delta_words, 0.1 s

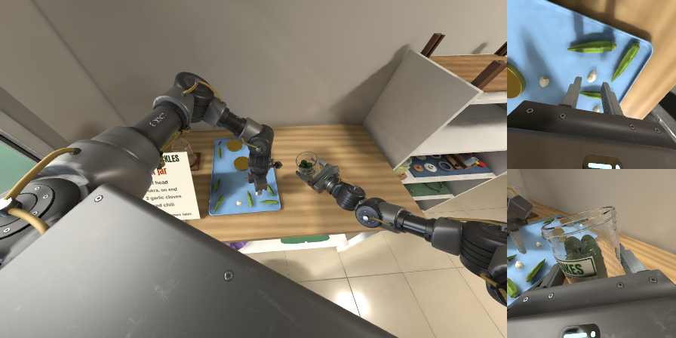R 228 580 443, -52 22 82, 74 -36 57, 83. L 22 666 384, 0 100 0, 16 0 -99, 36. Base. Head 26 53. Camera 721, 0 80 59, 100 0 0

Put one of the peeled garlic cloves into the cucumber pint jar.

R up 1 tipaway 0 close 13 L down 5 near 1 cw 6 B500500500
